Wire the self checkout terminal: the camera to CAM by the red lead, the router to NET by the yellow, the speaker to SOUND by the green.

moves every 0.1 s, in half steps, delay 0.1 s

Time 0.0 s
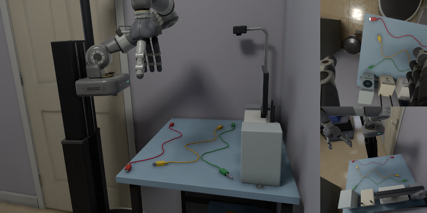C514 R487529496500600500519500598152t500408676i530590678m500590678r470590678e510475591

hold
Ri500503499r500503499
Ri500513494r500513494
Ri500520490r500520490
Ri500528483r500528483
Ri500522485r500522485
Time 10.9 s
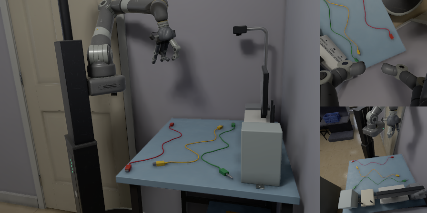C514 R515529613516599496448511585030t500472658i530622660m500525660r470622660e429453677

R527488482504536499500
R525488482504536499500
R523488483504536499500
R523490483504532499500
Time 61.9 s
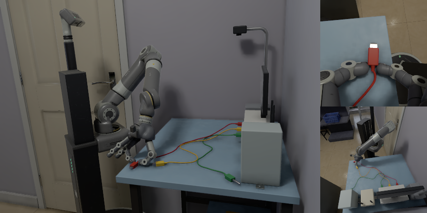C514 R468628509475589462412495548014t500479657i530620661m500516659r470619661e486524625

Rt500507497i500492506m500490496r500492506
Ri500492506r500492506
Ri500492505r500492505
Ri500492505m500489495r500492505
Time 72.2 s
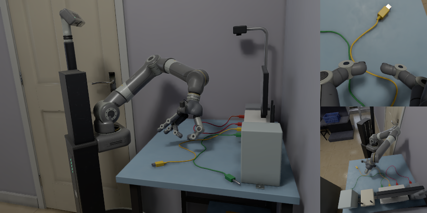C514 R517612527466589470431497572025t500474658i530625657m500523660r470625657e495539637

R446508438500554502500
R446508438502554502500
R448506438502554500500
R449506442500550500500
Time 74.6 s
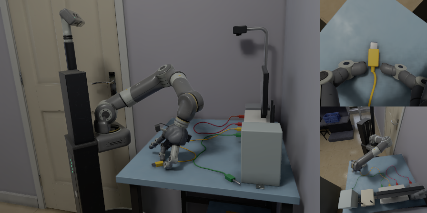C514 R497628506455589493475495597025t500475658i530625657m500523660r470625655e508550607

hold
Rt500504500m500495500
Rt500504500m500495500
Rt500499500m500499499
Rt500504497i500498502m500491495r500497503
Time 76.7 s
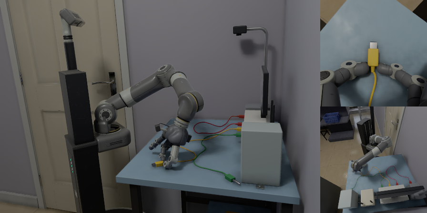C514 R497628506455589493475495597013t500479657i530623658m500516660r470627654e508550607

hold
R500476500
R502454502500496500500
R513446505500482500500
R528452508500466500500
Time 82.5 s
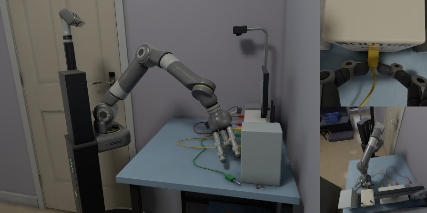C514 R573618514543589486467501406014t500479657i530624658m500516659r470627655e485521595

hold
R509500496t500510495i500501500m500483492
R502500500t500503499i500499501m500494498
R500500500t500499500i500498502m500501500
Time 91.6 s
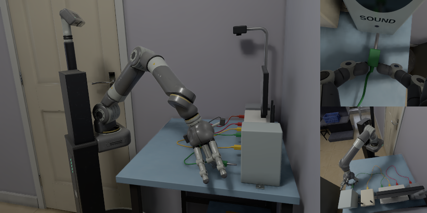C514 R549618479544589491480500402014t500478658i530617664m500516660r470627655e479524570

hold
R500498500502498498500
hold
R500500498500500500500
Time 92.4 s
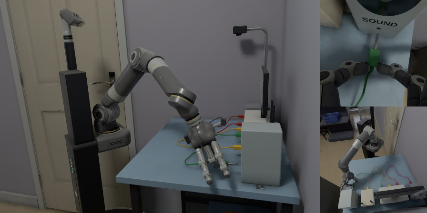C514 R550618479545589492479502402014t500478658i530617664m500516660r470627655e479525569

R510500500
R510500498
R511500496
R511500496
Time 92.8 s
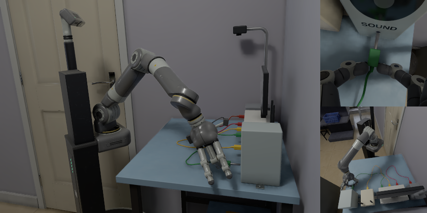C514 R552618479545589492479502402014t500478658i530617664m500516660r470627655e480526569

R510500498
R510498498500500498500
R509498496
R509500496
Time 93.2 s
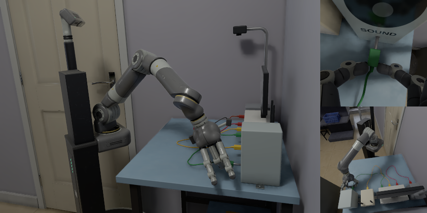C514 R554618478546589492479502402014t500478658i530617664m500516660r470627655e481528568

R511500496
R511498496
R514500497
R516500497
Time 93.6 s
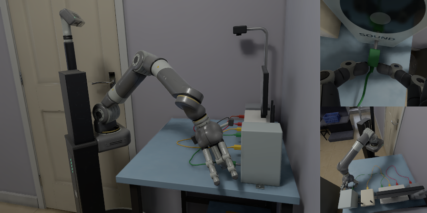C514 R556618477545589493479502402014t500478658i530617664m500516660r470627655e482529567

R515500495
R515500495
R520500496
R522500495
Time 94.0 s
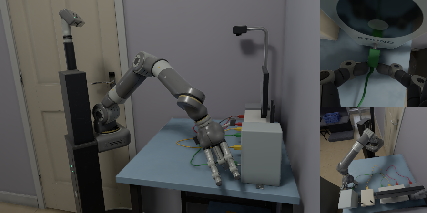C514 R557618476545589493479502402014t500478657i530617664m500516660r470627655e483530566

R523500495
R525500495
R525500495
R523500495
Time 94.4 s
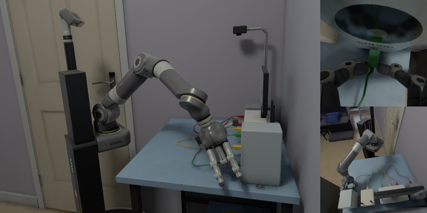C514 R560618476545589493479502402014t500478657i530617664m500516660r470627655e484532565

R520500496i500509492r500498502
hold
Ri500508493
hold
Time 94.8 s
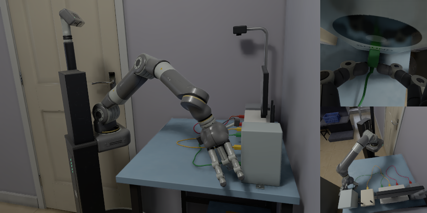C514 R560618476545589493479502402014t500478657i530625657m500516660r470626656e484532565

Rr500501499
hold
Rt500511494m500483490
R512500497t500505498m500492497r500499500
R504500499t500499500m500500501r500499501
R502500500t500498500m500502500
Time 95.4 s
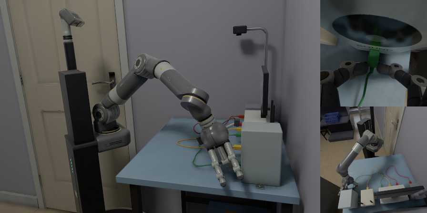C514 R560618476546589492479502402015t500477657i530626655m500516660r470625656e484532565

R502498500t500497500m500503500
R497482503t500496500m500504499
R489458504t500490501i500499501m500513500
R466436511t500486502m500516500
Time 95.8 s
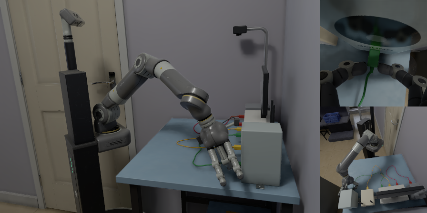C514 R560616476546589492479502402022t500474657i530626655m500519660r470625656e483530566

R443426518t500490502i500499501
R423426525i500499501e442438533
R414432529502500502500e434438535
R414440529t500500499
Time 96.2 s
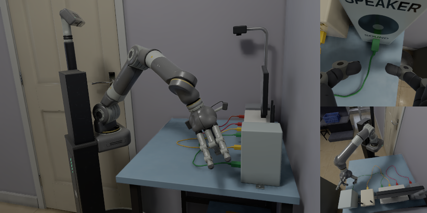C514 R544598481546588492479502402048t500463659i530625656m500534660r470625656e470516574

R422446527
R441460521
R462474512
R483490506
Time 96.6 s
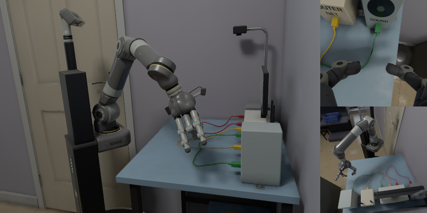C514 R531589485546588492479503402047t500463658i530625657m500534660r470625656e460509580

R495498503
hold
hold
hold
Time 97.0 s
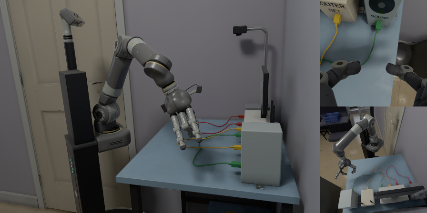C514 R529588486545589493479503402047t500463658i530625657m500534660r470625656e460509580

hold
hold
hold
hold
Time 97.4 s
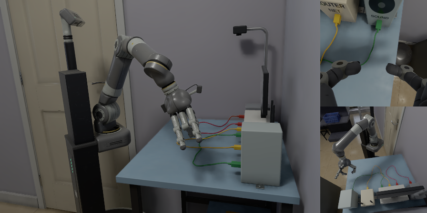C514 R530588486545589493479503402047t500463658i530625657m500534660r470625656e460509580

hold
hold
hold
hold
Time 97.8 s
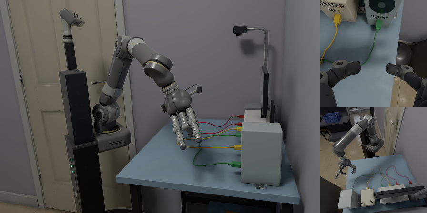C514 R530588486545589493479503402047t500463658i530625657m500534660r470625656e460509580

done
